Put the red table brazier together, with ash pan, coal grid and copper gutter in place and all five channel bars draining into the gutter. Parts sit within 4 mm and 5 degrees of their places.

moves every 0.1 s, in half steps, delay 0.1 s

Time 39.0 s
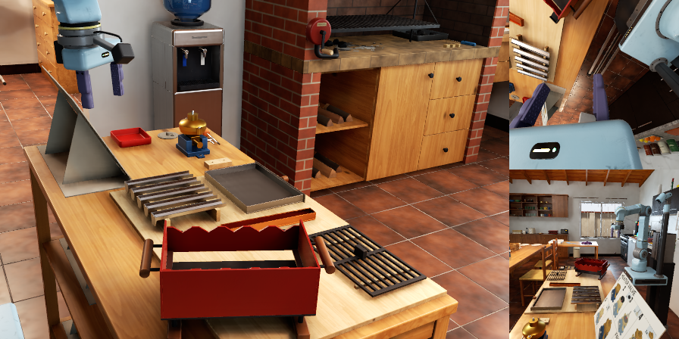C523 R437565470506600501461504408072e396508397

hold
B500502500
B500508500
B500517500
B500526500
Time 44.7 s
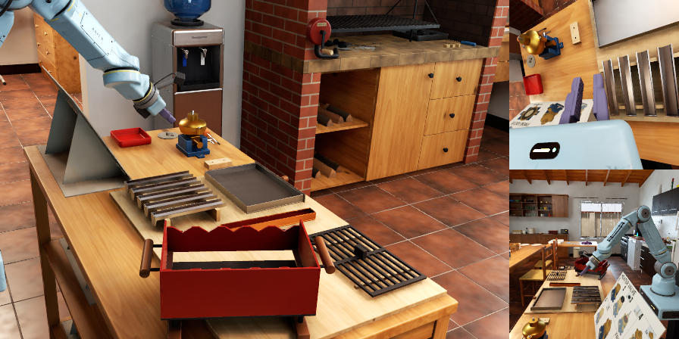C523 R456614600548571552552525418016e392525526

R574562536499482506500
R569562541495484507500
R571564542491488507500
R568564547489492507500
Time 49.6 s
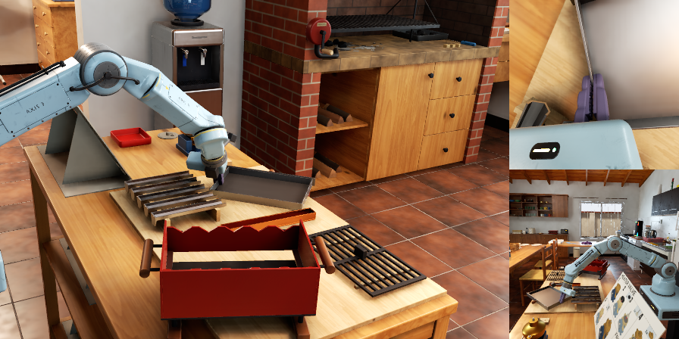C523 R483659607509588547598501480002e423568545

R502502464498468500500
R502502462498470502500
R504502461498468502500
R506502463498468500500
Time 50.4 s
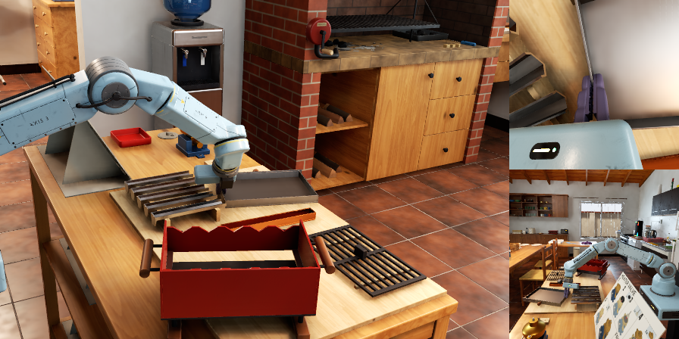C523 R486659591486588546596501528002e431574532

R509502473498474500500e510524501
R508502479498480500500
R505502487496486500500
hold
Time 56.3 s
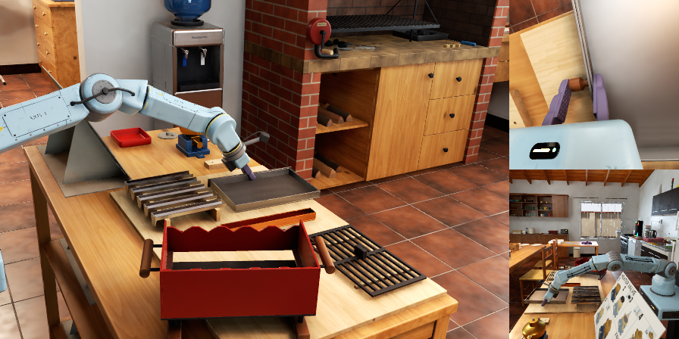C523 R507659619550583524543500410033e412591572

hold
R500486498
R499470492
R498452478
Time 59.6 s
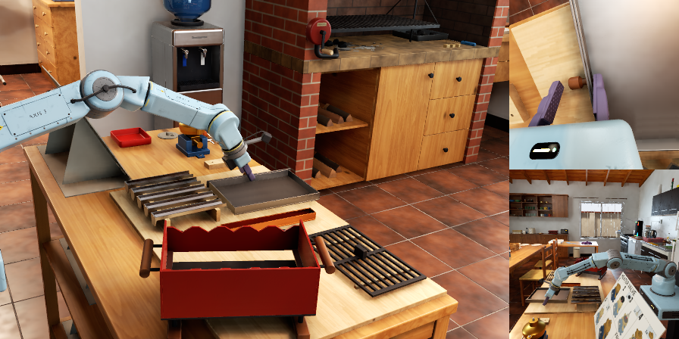C523 R506658616545587522544501410048e413589570

R500504500
R500500500500500500460
R500500500500500500460
R500500500500500500460
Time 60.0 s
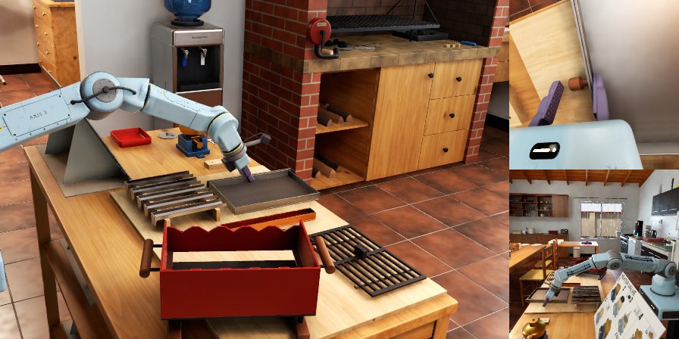C523 R506659616545587522544501410041e413589570

R500500500500500500465
hold
hold
hold
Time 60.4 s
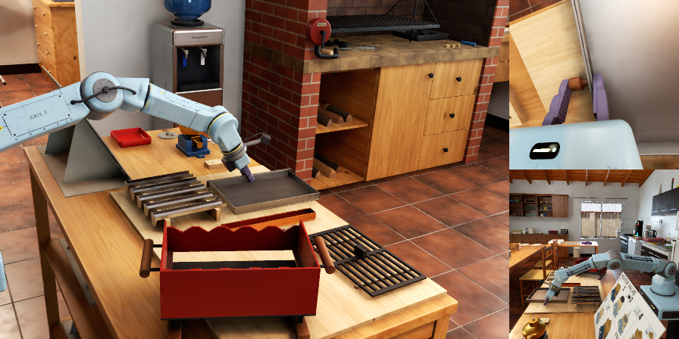C523 R506659616545586522544501410033e413589570

hold
R500478498
R499454492
R494432468500504498500
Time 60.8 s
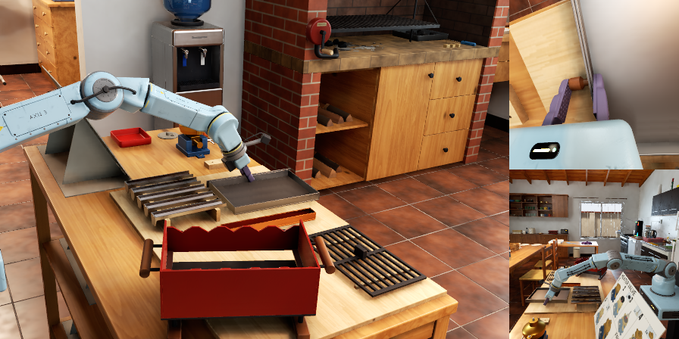C523 R506657616544587523544501410033e413586569

R487430439498510498500
R481446416498514498500e475404477
R477470402498514500500e479414470
R476488394498514500500e483430470
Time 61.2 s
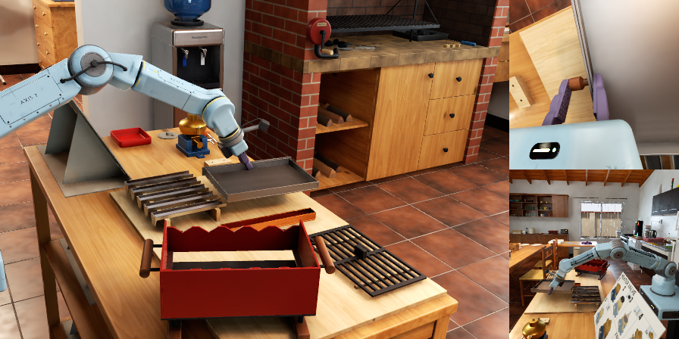C523 R503644601547586519537501407033e408566564

R476496394498516500500e486440467
R476502392498516500500
R478504394498516500500
R478508392498516500500
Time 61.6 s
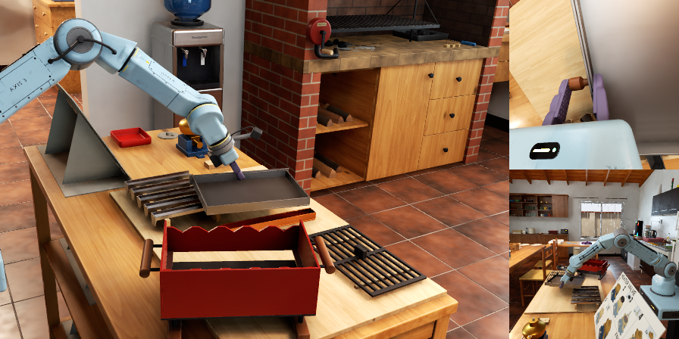C523 R498644578548586514526501403033e406554556

R476508396498516500500
R476508396496514500500
R479506400498514500500
R486506409498510500500
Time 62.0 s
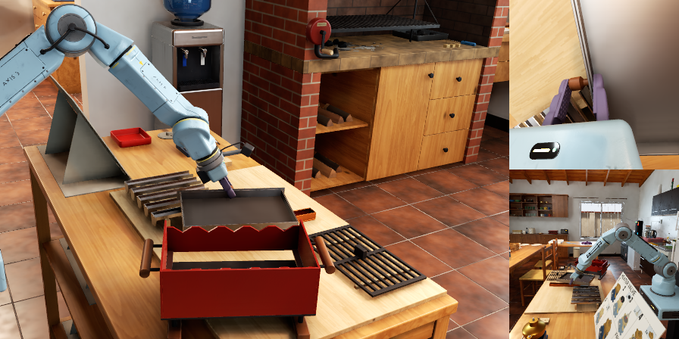C523 R493646555549587508514501401033e408546544

R494506426498506500500
R498506448
R500504466
R500500482
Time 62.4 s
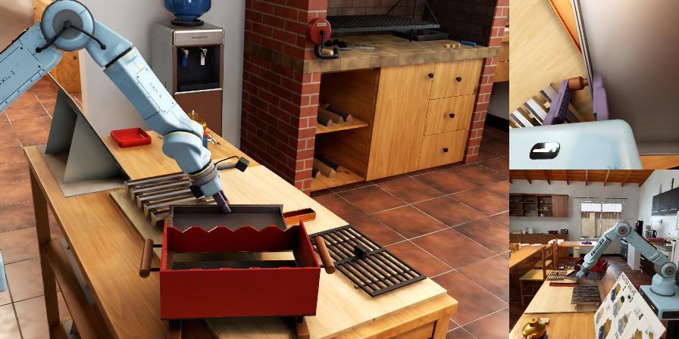C523 R492648540550587506510501401033e411544533

hold
hold
hold
R503498492496500498500
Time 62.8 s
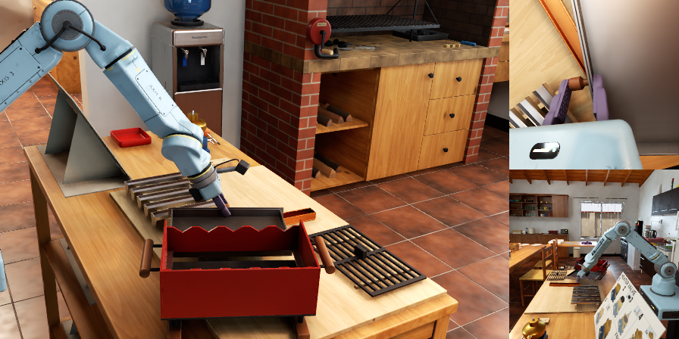C523 R492648539550587506510501401033e411543533

R504496483
R504496477498500498500
R501498474
R503498470
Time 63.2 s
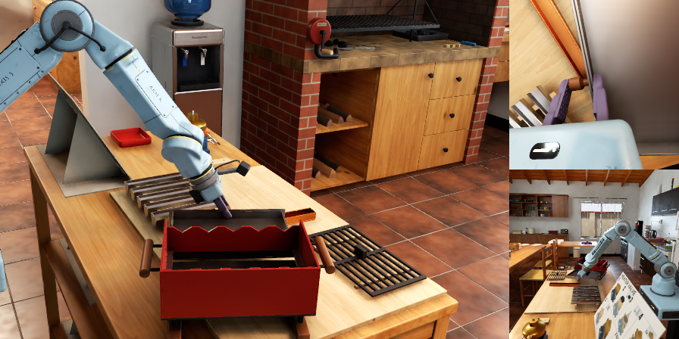C523 R493648535550586505511500401033e412543529

R504498459
R504498445
R504498431
R506498423
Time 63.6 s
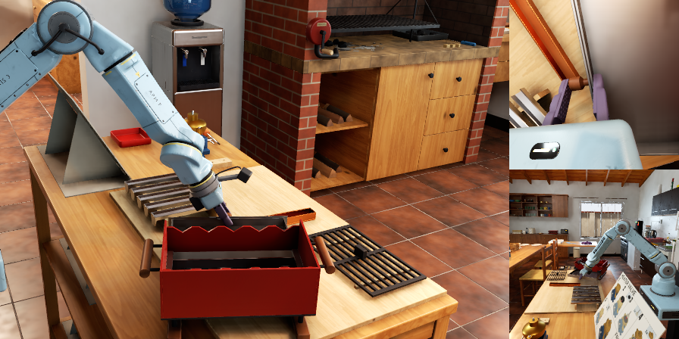C523 R494648523550586505510500401033e414542519

R506498425
R505498433
R504498443
R504498459
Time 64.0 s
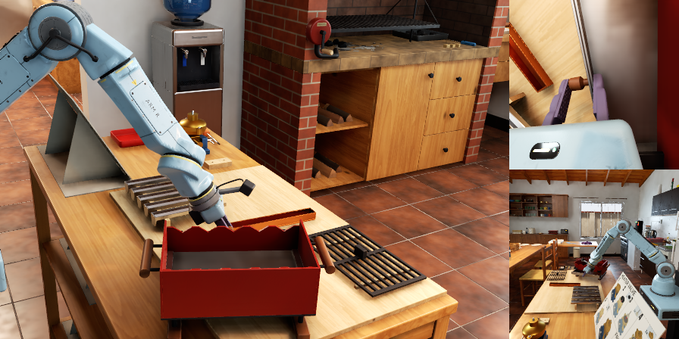C523 R495648508550586505510500401033e416542506

R501500472
R500500484
hold
hold
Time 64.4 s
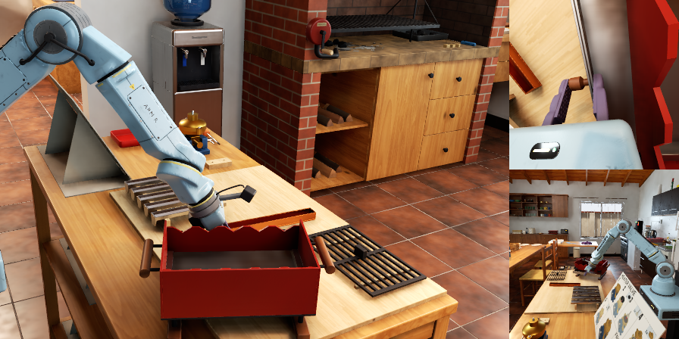C523 R496648505550586505510500401033e416542502

hold
R500498498500500500512
hold
hold
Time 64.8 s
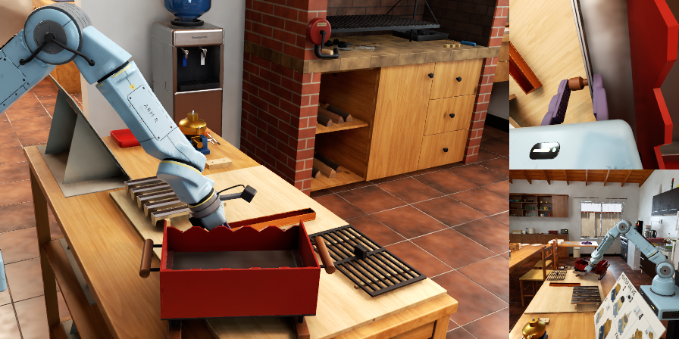C523 R496647504550586505510500401044e416542502

R498502502
R500500500
R500484498
R500468500500502500500
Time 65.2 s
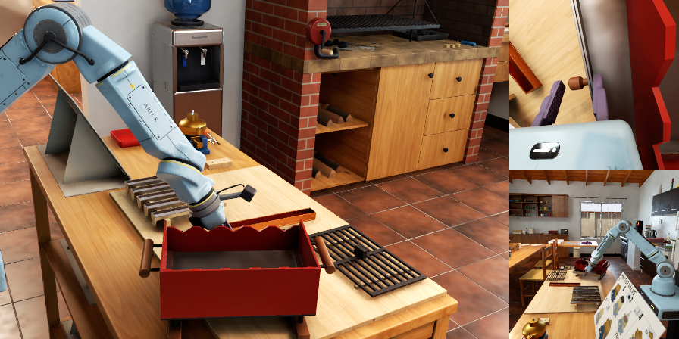C523 R496646504550586505510500401045e416541503

R499468506
R498476520
R496488539
R494498555
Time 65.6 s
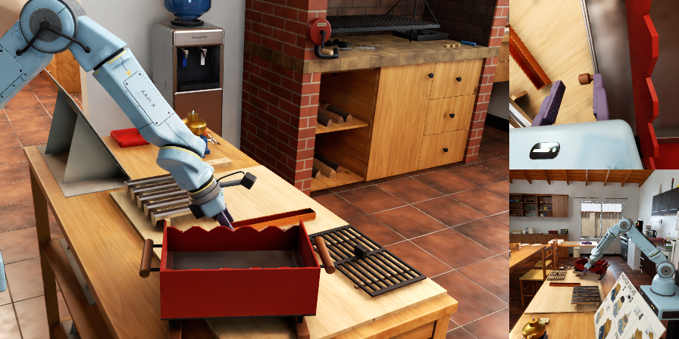C523 R495641509550586505510500400045e413538510

R496506553
R496512539
R498522520
R501532506
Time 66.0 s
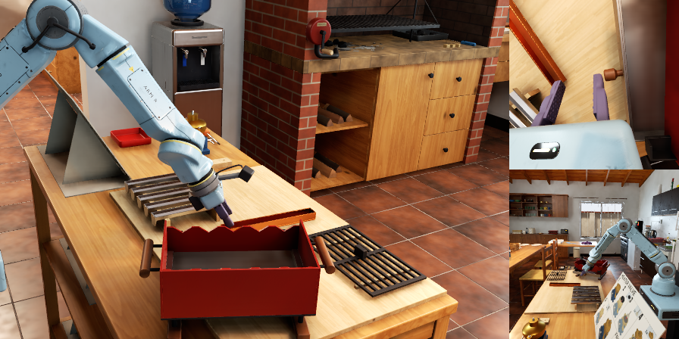C523 R494644518550586505509500400045e413540516

R503528490
R503516475
R504506461
R505502451
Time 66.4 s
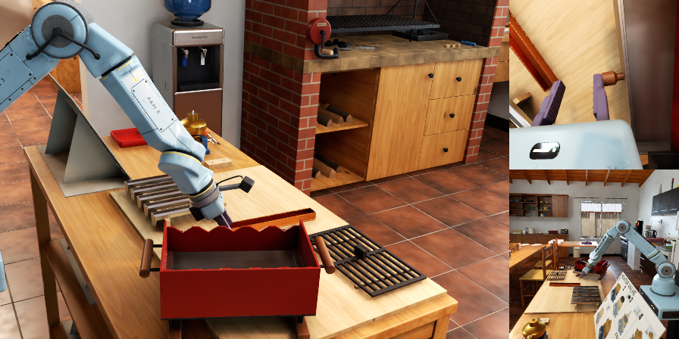C523 R495648513550586505509500400045e416542510

R505500453
R504498463
R501498476
R500500484
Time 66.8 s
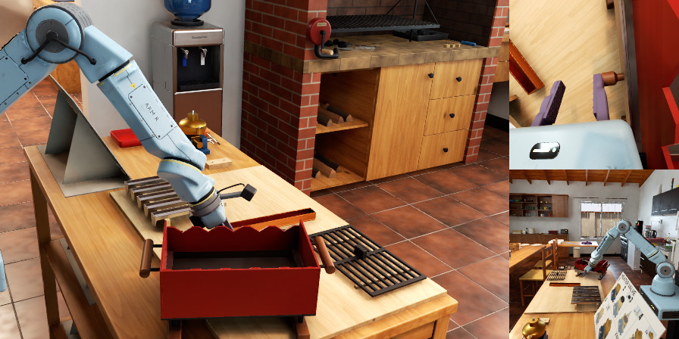C523 R496648505550586505509500400045e416542503

R501500492
hold
hold
hold
R499492512
